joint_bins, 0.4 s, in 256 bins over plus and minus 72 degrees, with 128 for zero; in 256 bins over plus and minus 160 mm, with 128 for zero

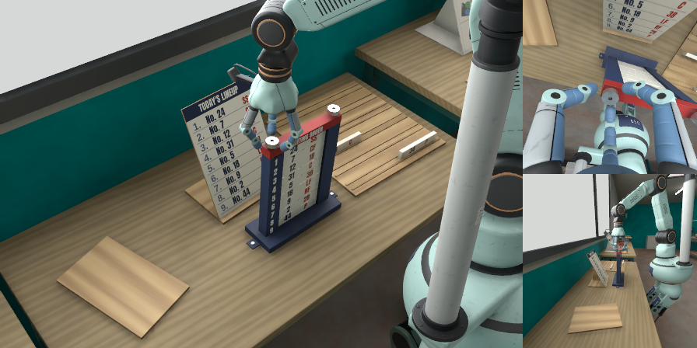R joints -32 8 112 -4 54 136, 348 215 294, -1 1 -100, -21 -98 0, 42, tips 0 -29 146, 25 14 147, -25 15 147. Torso joints 282. Base. Camera -317 796 1036, 55 -47 -69, -62 -78 3

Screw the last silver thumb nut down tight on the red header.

126 115 129 128 140 129 75 128 128 128 128 128 128 128 128 128 128 128 128 128
